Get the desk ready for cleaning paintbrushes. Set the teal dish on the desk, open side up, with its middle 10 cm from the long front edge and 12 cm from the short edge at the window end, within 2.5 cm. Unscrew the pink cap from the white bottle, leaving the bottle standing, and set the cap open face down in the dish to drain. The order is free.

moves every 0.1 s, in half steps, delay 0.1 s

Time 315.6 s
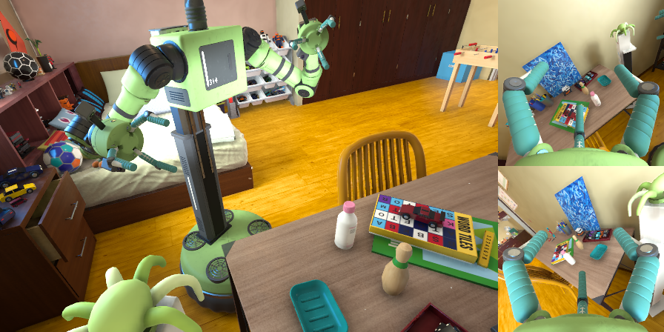C532 R456554352587507451451493413102e376584433 L544526429492509401400494508102e556577528

hold
R503502500500500503500 L501504499
R510508498500498506500 L501510496
R522518496499498513500 L504526487503498500500
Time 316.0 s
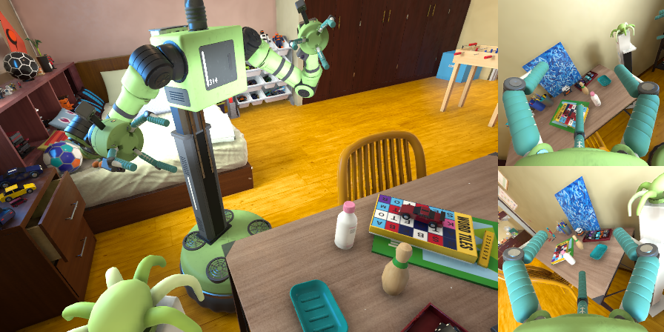C532 R456554352587507451451493413102e375584433 L544526429492509401400494508102e556577528

R538530494500496521500 L506542478
R552544490500494533500 L508562467504496498500
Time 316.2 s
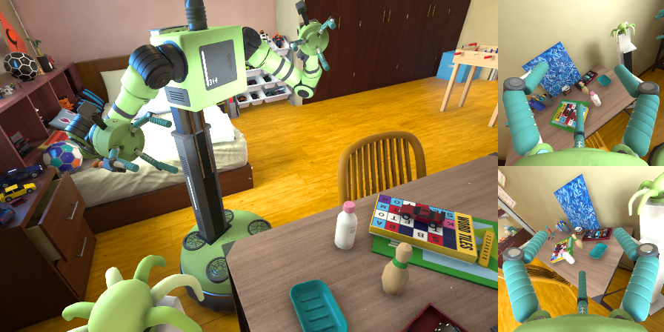C532 R457555352587509452452492413102e375583432 L544528428492509401400494508102e556577528

R563554490498492541460 L511576461504496498481
R572562489498492547460 L512586457507494498500
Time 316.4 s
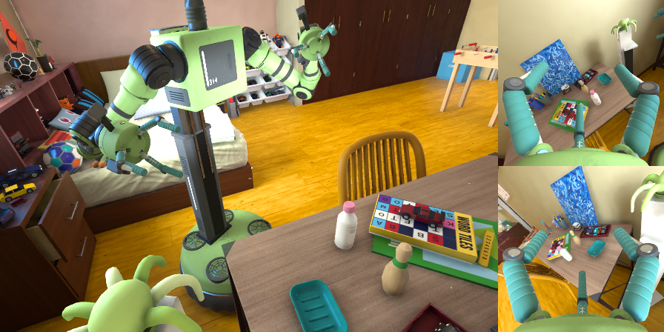C532 R461558351587516453454489412102e374581428 L544532426493510401400494507102e554579527

R576564488500492548460 L513590455507494498500
R577564489500492548460e524462387 L512590454507494498500
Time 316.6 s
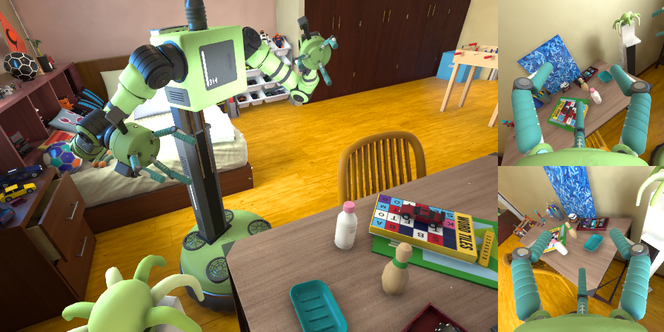C532 R466563350585526455458483411082e373578421 L545539422494511401400495505084e551582527

R576564488500490548482e544474389 L512590454507494498500
R574564486498490550500e562484392 L512592454507494498500
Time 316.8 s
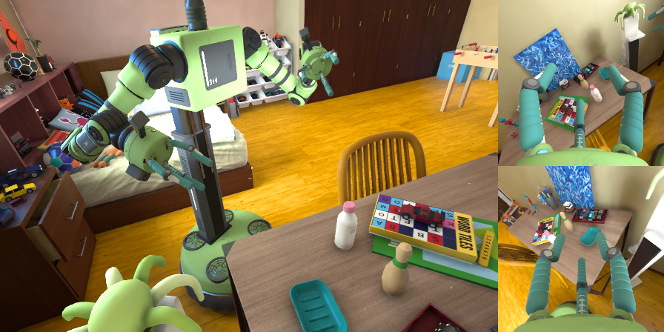C532 R473568350582538457463478410046e374575412 L546546419496513401400495504083e549585527

R574564486498490550500e578488395 L513592455507494498500
R574564486498492550500e588490399 L513592455507494498500
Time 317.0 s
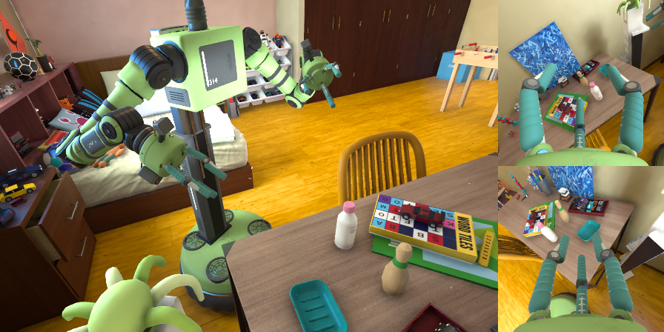C532 R479574349578548459469473409042e378573403 L547553415498515401400496502083e546588526

R573564488498492550500e602496408 L513592455507494498500
R572562486498492550500e615508423 L513590455
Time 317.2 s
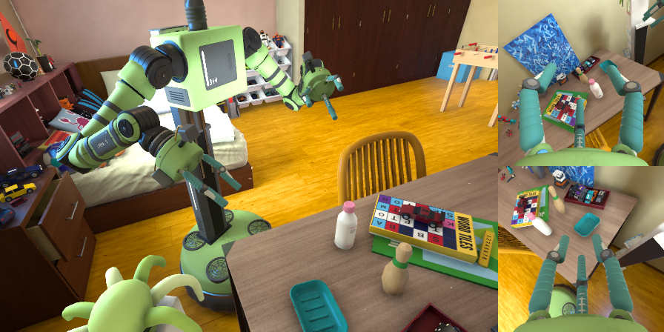C532 R485579347571558461475469408042e385573395 L548560411499517401400496500083e544590525

R572562486498492550500e634524441 L513590455506494497500
R573562488498490550500e648536458 L512592454507494498500
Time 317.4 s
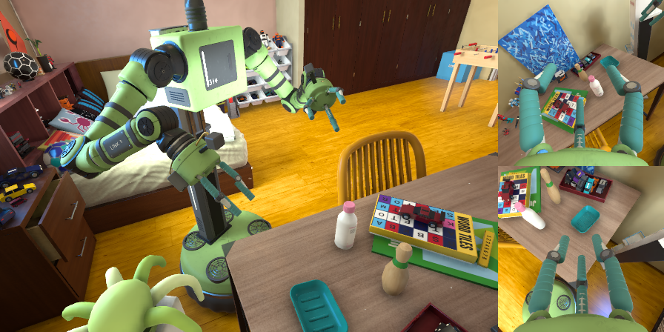C532 R491584346563568462482466408042e393573388 L549567408501519402400497499083e541592524

R577560489498490550500e654534472 L513592455507494498500
R579560490500488548500e650518477 L512592454507494498500
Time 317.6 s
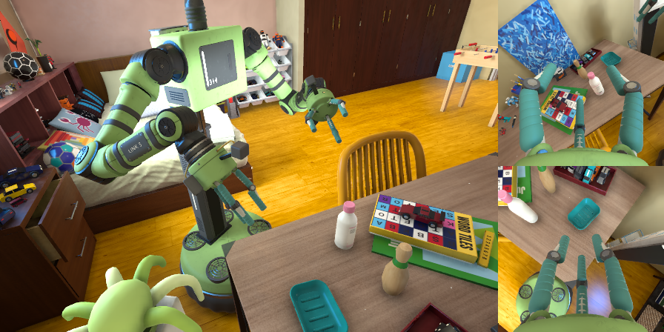C532 R496589345554576463488463408042e404576384 L550575404502520402400497497083e539593522

R579558490500490548500 L513592455507494498500
R576558490498490550500 L512590457507494498500
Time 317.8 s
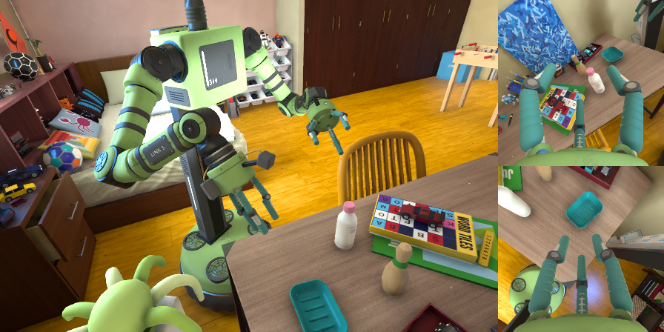C532 R502594343544582465496462407042e417578382 L551582400504522403400498496083e537594520

R574558489498490550500 L512590457507494498500
R570554488498490547500 L512584457
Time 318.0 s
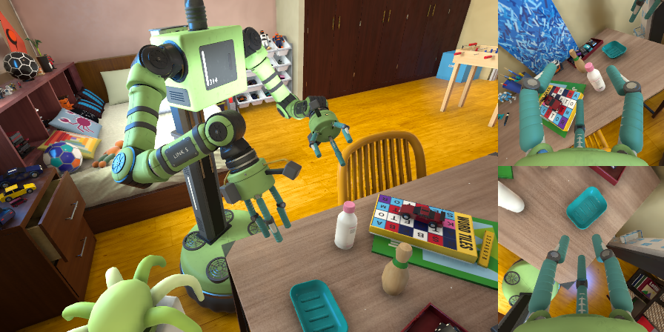C532 R508599343534588466504463407042e428577380 L552589397505524403400499494083e535595518

R563550490498492541500 L511578461504496498500
R551540492497494533500 L508562470504496498500
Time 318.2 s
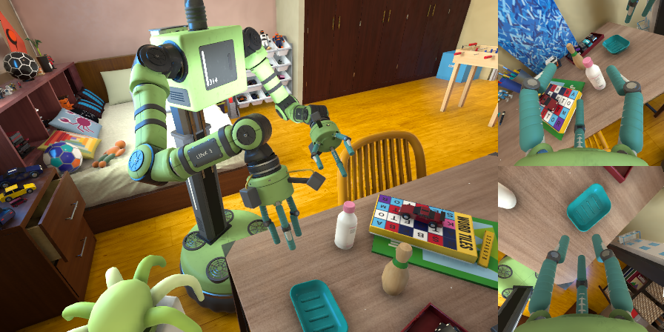C532 R514604342522592467512464408042e439576380 L553596393507525404400499493083e534596515

R537528495498496523500 L506544478
R521516498498496514500 L504526487
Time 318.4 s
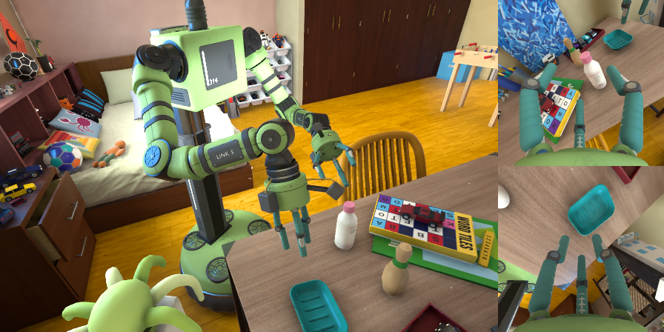C532 R519608341513593467517465408042e448574380 L554602390508526404400499492083e533596513

hold
hold
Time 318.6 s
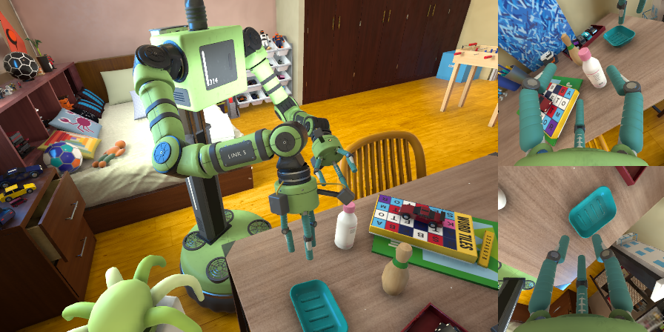C532 R521609340508594467520466408042e452572381 L554605389509527404400500491083e533596511

R500500500500500500500 L500502500
hold
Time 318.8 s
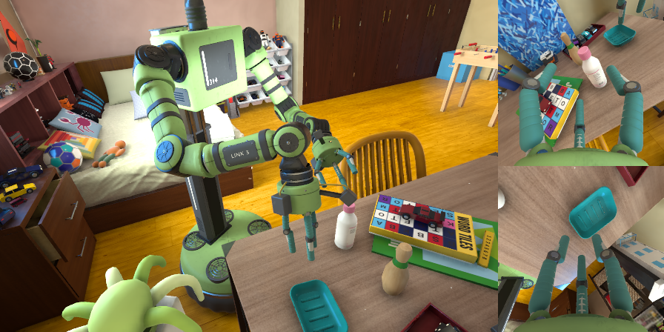C532 R522610340507594466521465409042e453572381 L555606389509527404400500491083e533596511

hold
R500502500 L500502500
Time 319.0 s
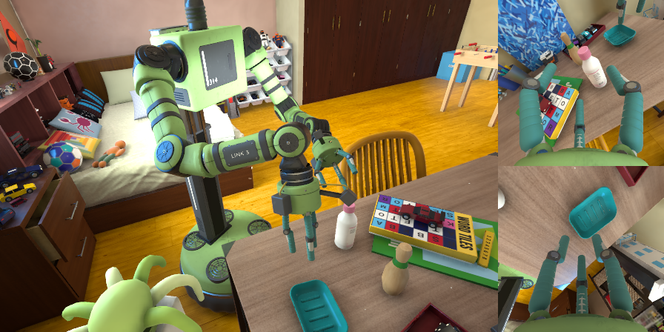C532 R522610340507594466521465409042e453572381 L555606389509527404400500491083e533596511

R500512500e499510499 L500512500e501512499
R500528500e499528499 L500530500e501530499
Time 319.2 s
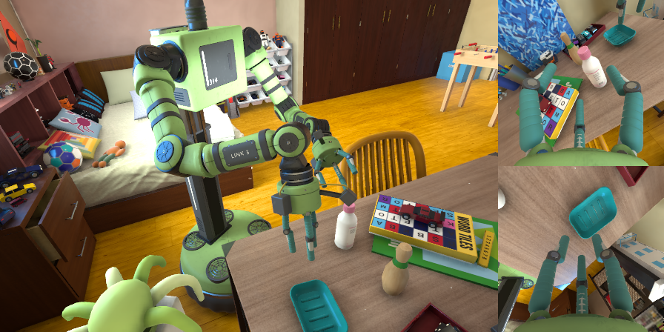C532 R522610340507594466521466408042e453572381 L555606389509527404400500491083e533596511

R500548500e499546499 L500548500e500546500
R501560499e499556501 L500562500e500554500
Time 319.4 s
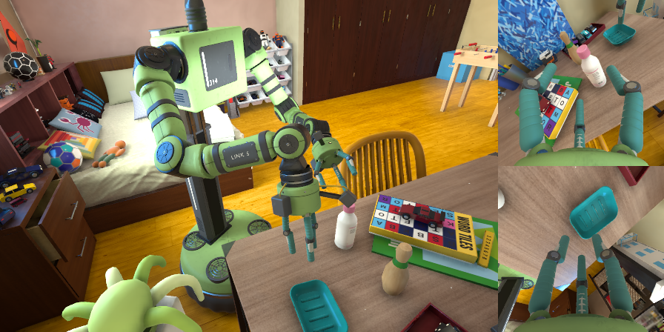C532 R522611341507594466521466408042e453574381 L554607389509527404400500491083e533597511

R501564499e499558501 L500564500e500556500
R500558500e500556500 L500558500e500556500
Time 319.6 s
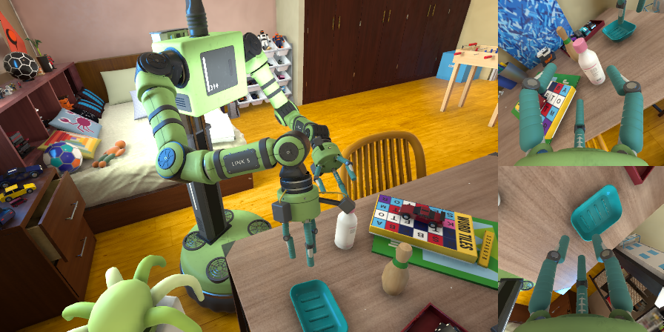C532 R522616340507594466521466408042e453578381 L555612389509527404400500491083e533602511

R500542500e500548497 L500542500e501550499
hold
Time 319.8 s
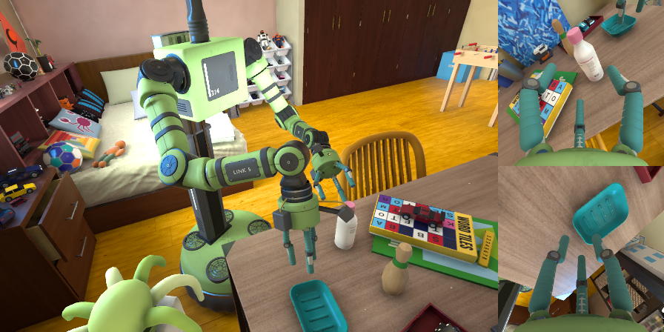C532 R522621340507594466521466408042e453582381 L554617388509527404400500491083e533606511

hold
hold
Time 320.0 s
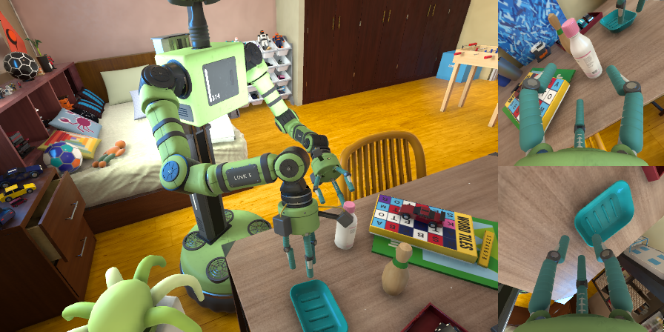C532 R522624340507594466521466408042e453586381 L554620389509527404400500491083e533610511

hold
hold
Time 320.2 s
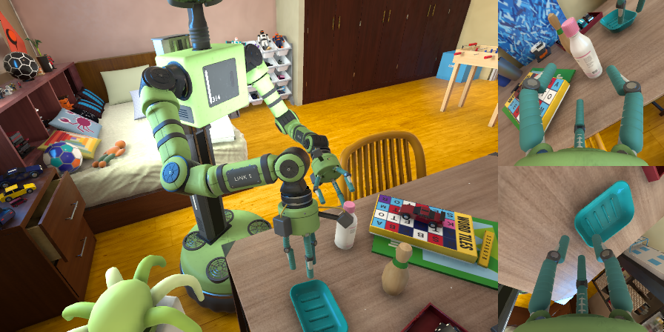C532 R522624340507594466521466408042e453586381 L555620388509527404400500491083e533610511

hold
R499504499
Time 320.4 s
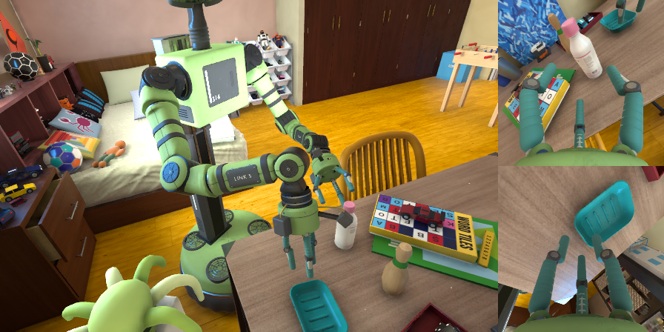C532 R522624340507594466521465409042e453586381 L555620389509527404400500491083e533610511

R497506500
R496510499
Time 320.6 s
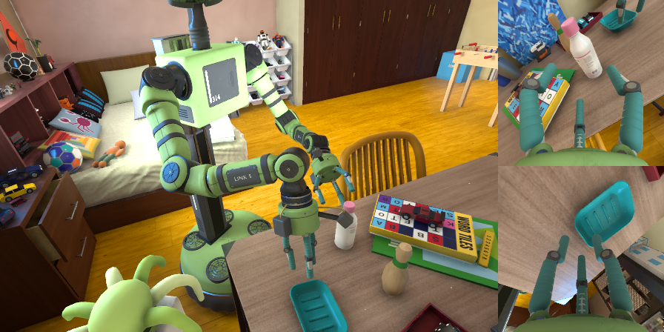C532 R522624340507594466521466408042e453586381 L555620388509527404400500491083e533610511

R494516497
R494524495
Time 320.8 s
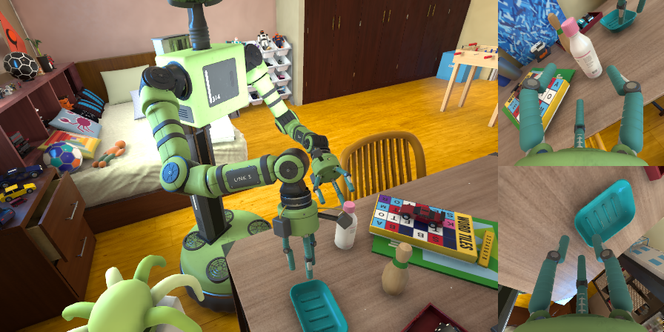C532 R521624340507594466521466408042e452586381 L554620388509527404400500491083e533610511

R495532490
R498538487
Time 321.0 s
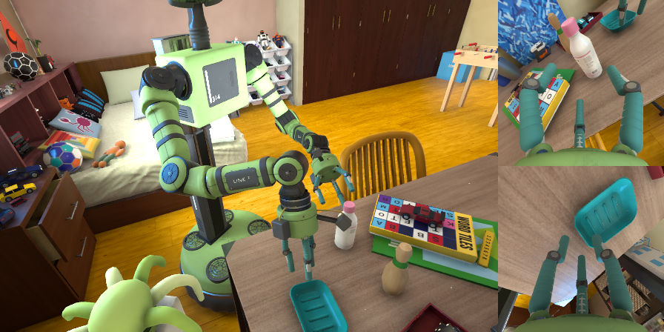C532 R521626340507594466521466408042e452587381 L554620388509527404400500491083e533610511

R501540487
R504534490
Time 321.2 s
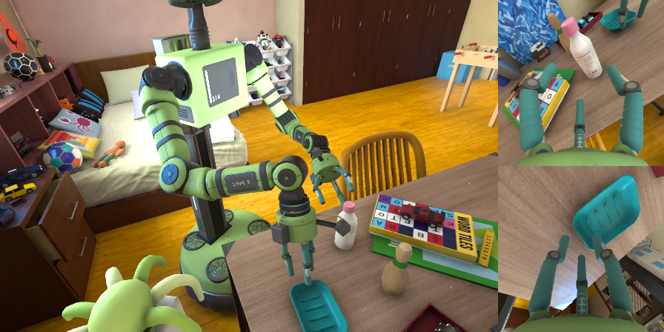C532 R521629339507594466521466408042e452588382 L554620388509527404400500491083e533610511

R504524493
R501512496
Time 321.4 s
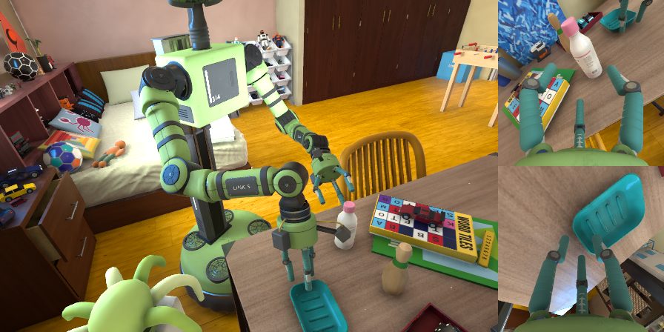C532 R521632338507594466521466408042e452588382 L555620388509527404400500491083e533610511

hold
hold
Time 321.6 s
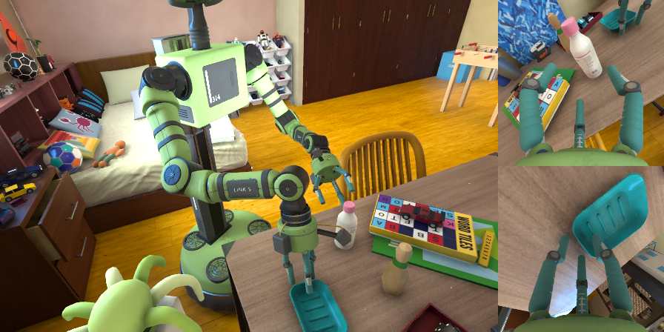C532 R521633338507594466521466408042e452588382 L555620388509527404400500491083e533610511

R500500500
hold
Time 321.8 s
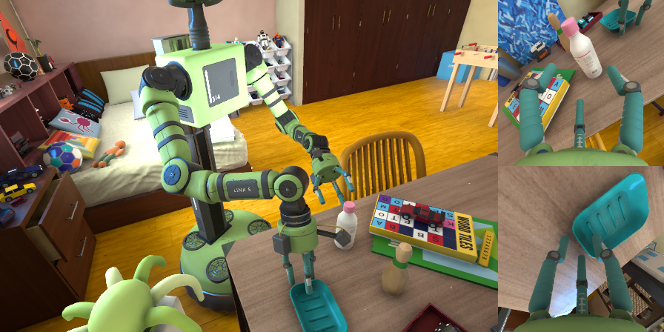C532 R521634338507594466521466408042e452589382 L554620388509527404400500491083e533610511

hold
R500500500500500500460
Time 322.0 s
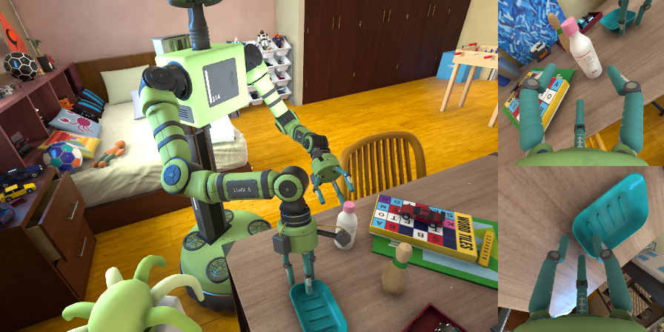C532 R521634337507594466521466408042e452589382 L554620388509527404400500491083e533610511

R500500500500500500460
R500500500500500500462
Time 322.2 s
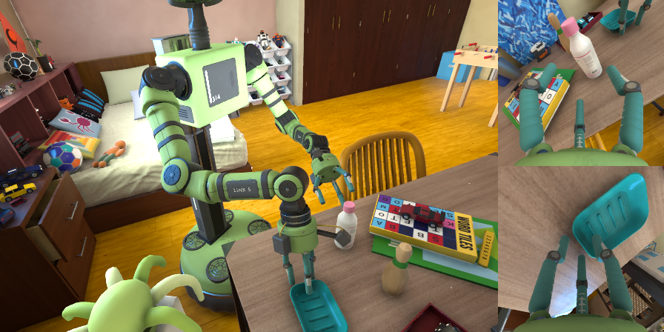C532 R521634338507594466521466408038e452589382 L554620388509527404400500491083e533610511

hold
hold
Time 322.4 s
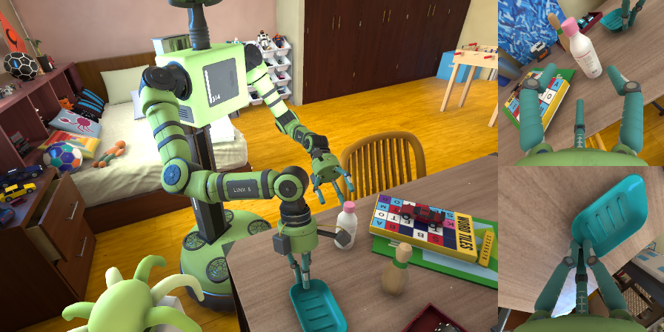C532 R521633338507594466521466408009e452588382 L554620388509527404400500491083e533610511

hold
R500498500
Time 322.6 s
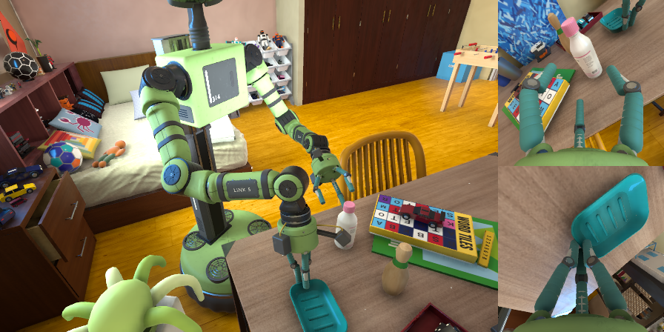C532 R521633338507594466521466408009e452588382 L555620389509527404400500491083e533610511

R500490500
R499480504
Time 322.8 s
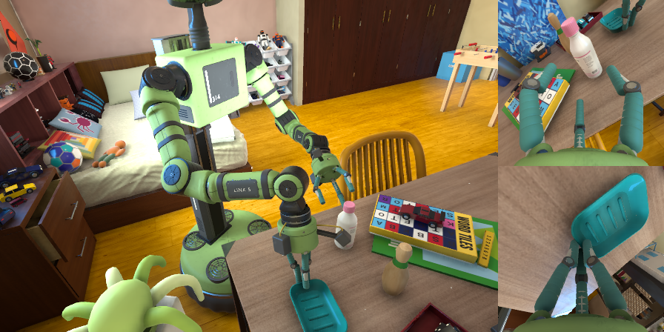C532 R521633338507594467521466408009e452588382 L555620388509527404400500491083e533610511

R495466509499498499500
R486462525499494499500
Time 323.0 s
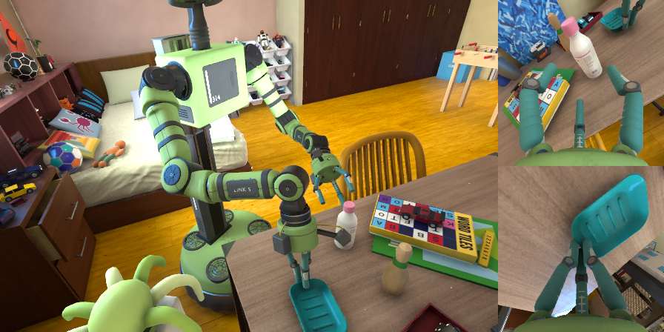C532 R521633338507594467521466408009e452588382 L555620388509527404400500491083e533610511

R473466545500490500500
R460478569500486500500e442520496
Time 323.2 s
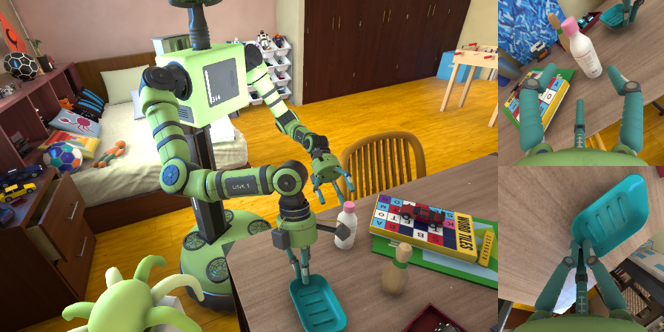C532 R520630339508594467522466409009e451588382 L555620388509527404400500491083e533610511

R448488590500482500500e426526501
R439498604500478500500e417530506
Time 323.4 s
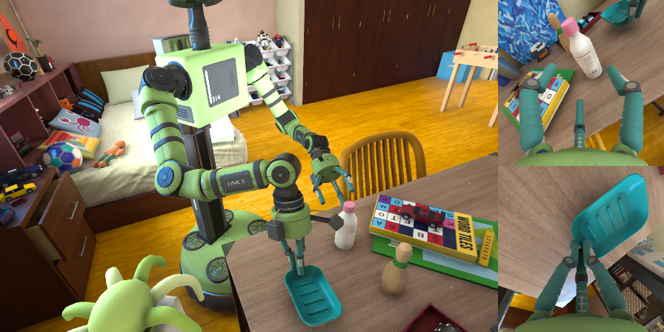C532 R518627343509594467525466409009e447590382 L555620388509527404400500491083e533610511

R433502612500476500500e416530510
R435506611501476501500e421526512
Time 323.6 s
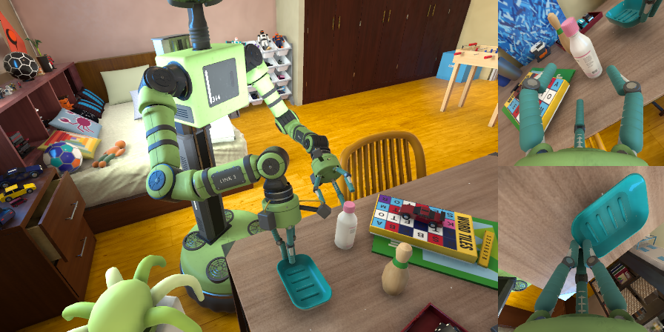C532 R513627351511594467530465411009e440592382 L555620388509527404400500491083e533610511

R440508605501478501500e430520512
R451516587500482503500
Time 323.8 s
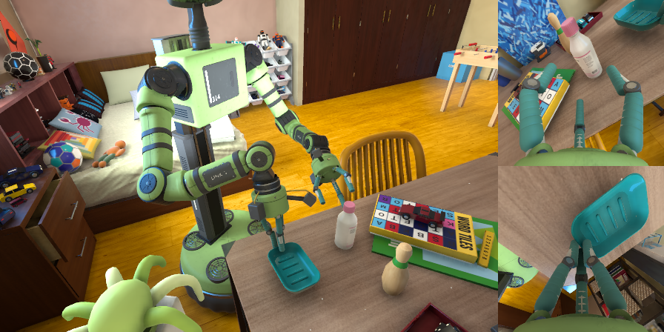C532 R508627360514594468536465413009e434594383 L554620388509527404400500491083e533610511

R462522566500486500500
R475528542
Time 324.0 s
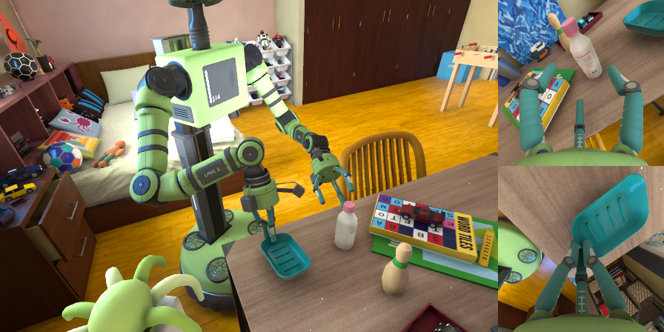C532 R504628368515594469541466415009e429596384 L554620388509527404400500491083e533610511

R487526520500496500500
R495522509
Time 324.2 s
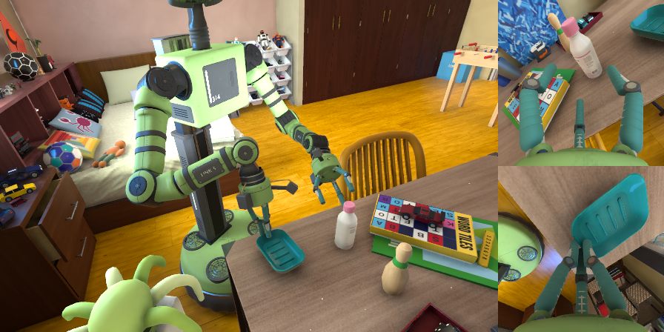C532 R501630372516594469543466417009e425597385 L555620388509527404400500491083e533610511

R500516503
R500510503
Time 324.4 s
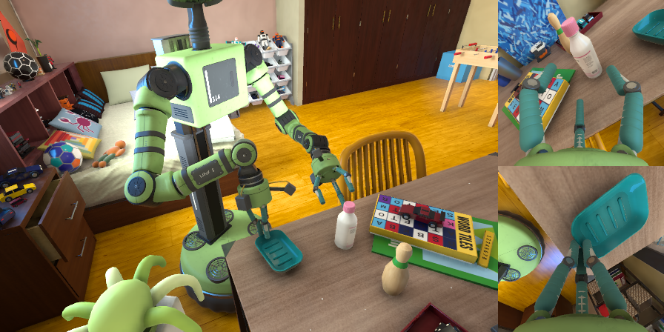C532 R501632373516594470544466417009e424598386 L554620388509527404400500491083e533610511

hold
hold
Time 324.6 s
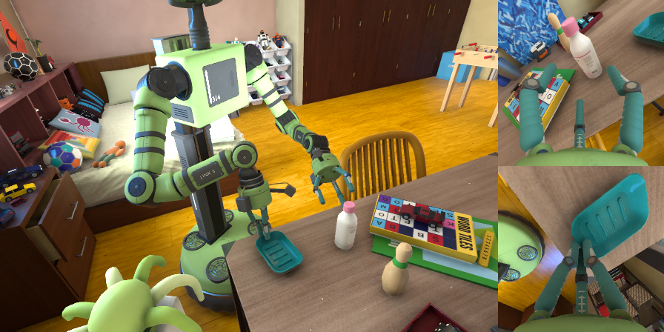C532 R501633373516594470544466417009e424598386 L555620388509527404400500491083e533610511

hold
R500500500500500500525
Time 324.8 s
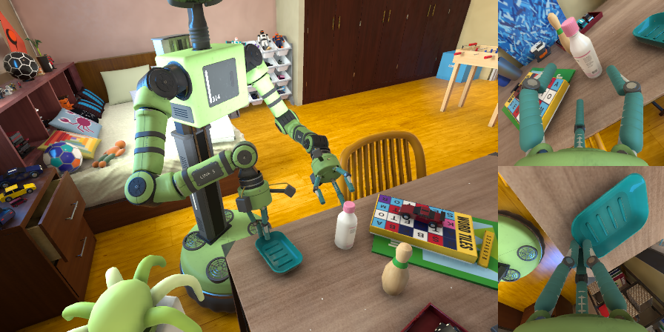C532 R501633374516594470544466417009e424598386 L554620388509527404400500491083e533610511

hold
hold
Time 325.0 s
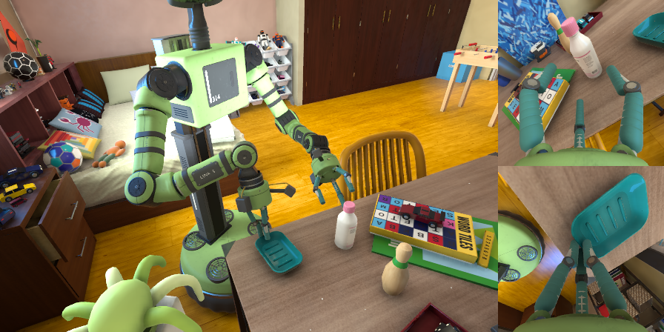C532 R501633374516594470544466417010e424598386 L554620388509527404400500491083e533610511

hold
hold
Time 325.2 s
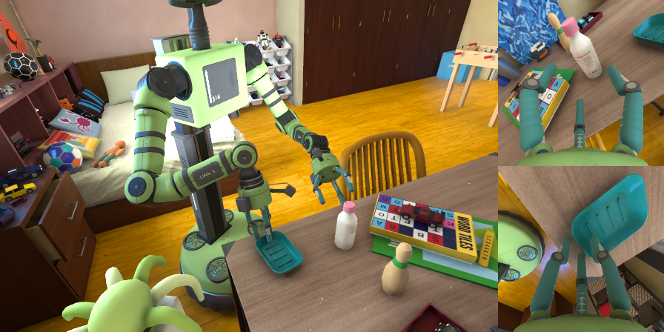C532 R501633374516594470544466417034e424598386 L554620388509527404400500491083e533610511

hold
R500496500
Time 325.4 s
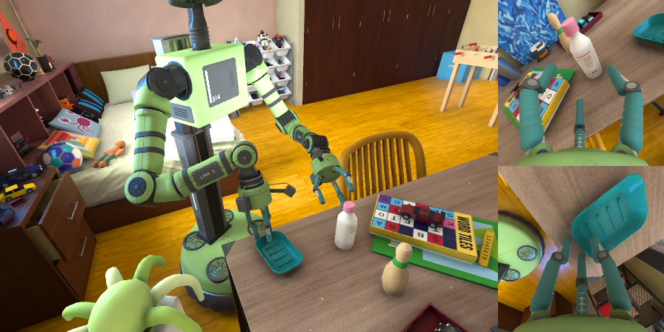C532 R501633373516594470544466417034e424598386 L554620388509527404400500491083e533610511

R499490501
R500476503
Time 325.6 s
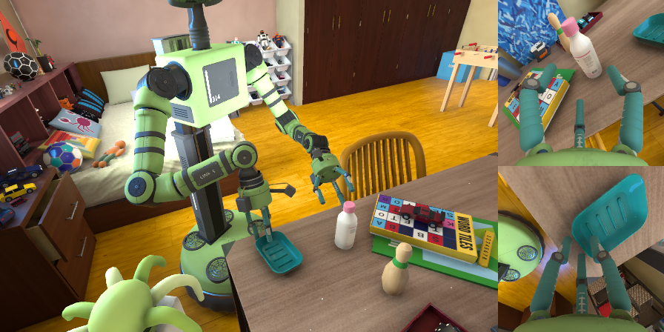C532 R501633374516594470544466417034e424598386 L554620388509527404400500491083e533610511

R502458504
R513444504503502500500
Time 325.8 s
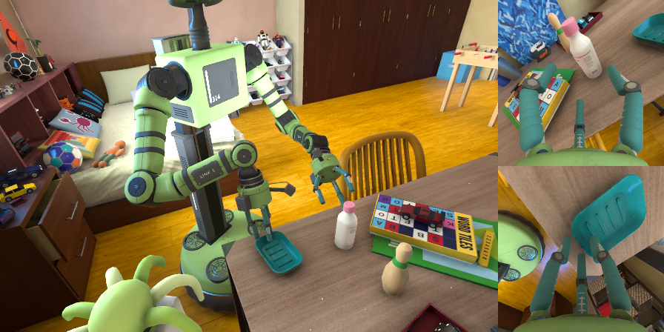C532 R501632374516594470544466417034e425598386 L554620388509527404400500491083e533610511

R531436501506504503500
R555434496512506505516
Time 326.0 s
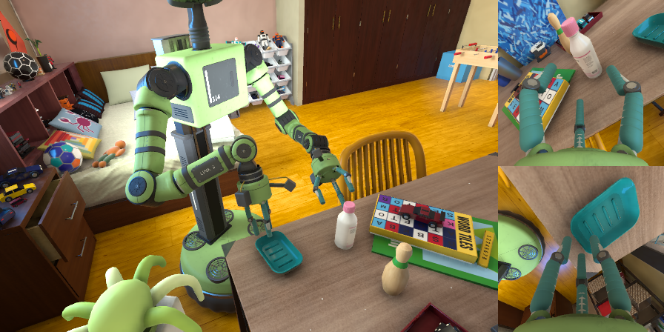C532 R501628374516594470544466417034e426597385 L554620388509527404400500491083e533610511

R577430492513508506500e614468487
R594424488516508506500e624446480
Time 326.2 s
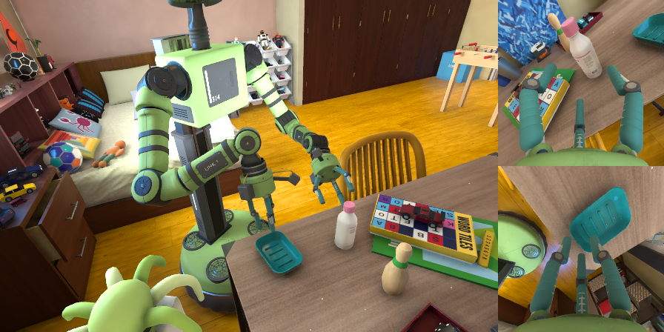C532 R504623374515595472543468415035e432596384 L554620389509527404400500491083e533610511

R604422486516508506500e626422474
R608418485516510506500e625410478 L500500497
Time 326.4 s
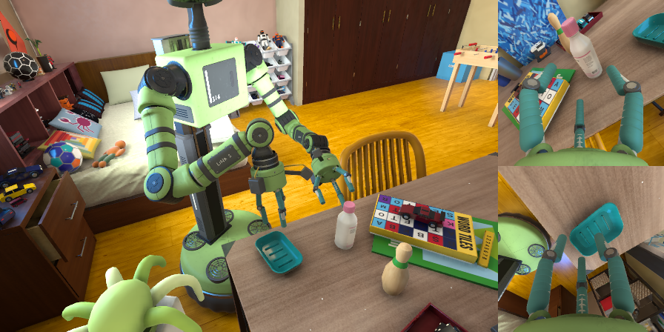C532 R511617373512596476541473413050e442593383 L555620388509527404400500491083e533610511

R608418485516510506500e623404490 L501502493
R608424485516510506500e619406505 L501502484
